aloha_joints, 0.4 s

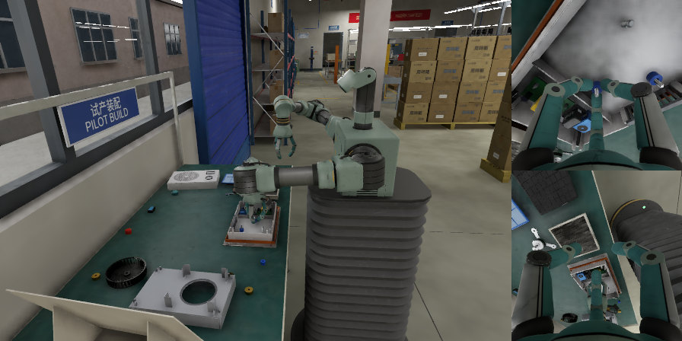R joints 105 75 -83 133 -119 128 66, 324 -344 1047, 0 0 -100, -63 78 0, 53, tips 0 -34 147, 30 17 147, -30 17 147. L joints 86 4 -103 95 -125 93 145, 434 -55 845, 2 1 -100, 18 98 1, 13, tips 0 15 144, 13 -7 144, -13 -7 144. Torso joints 358. Base. Camera 257 1143 1545, 13 -92 -36, -99 -12 -3
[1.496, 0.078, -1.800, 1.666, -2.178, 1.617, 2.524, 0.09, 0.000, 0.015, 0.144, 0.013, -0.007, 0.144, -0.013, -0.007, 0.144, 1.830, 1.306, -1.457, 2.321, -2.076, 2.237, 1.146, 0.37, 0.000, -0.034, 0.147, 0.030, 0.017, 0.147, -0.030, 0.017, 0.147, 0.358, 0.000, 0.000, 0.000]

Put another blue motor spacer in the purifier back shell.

[1.504, 0.079, -1.796, 1.670, -2.172, 1.623, 2.522, 0.19, 0.000, 0.022, 0.148, 0.019, -0.011, 0.148, -0.019, -0.011, 0.147, 1.830, 1.306, -1.457, 2.320, -2.076, 2.237, 1.145, 0.37, 0.000, -0.034, 0.147, 0.030, 0.017, 0.147, -0.030, 0.017, 0.147, 0.358, 0.000, 0.000, 0.000]
